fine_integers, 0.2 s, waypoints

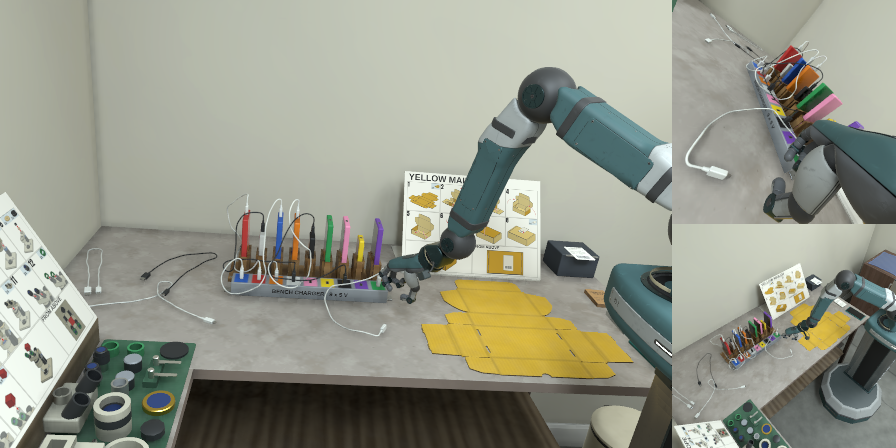R 417 -444 62, 4 -10 -99, 64 -76 11, 16, tips 17 25 106, 17 69 107, 7 44 74. Base. Camera 695 742 707, -9 -93 -37, -99 6 10
41700,-44415,6245,28509,10270,59,1633,1674,2516,10649,1722,6901,10743,656,4396,7393,0,0,0

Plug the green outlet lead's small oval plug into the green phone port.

41718,-43249,4641,27760,11899,-1144,1641,1659,2594,10624,1725,6909,10739,657,4397,7404,6,0,2
